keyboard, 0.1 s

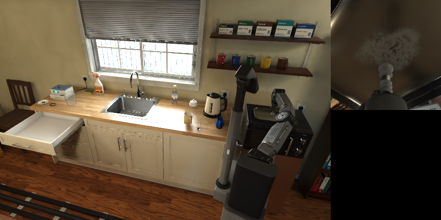R 875 899 1454, 4 100 8, 71 3 -71, 40. Base. Camera 1288, 0 51 86, 100 1 0

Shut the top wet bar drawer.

> a15 r9 s7 i1 e1
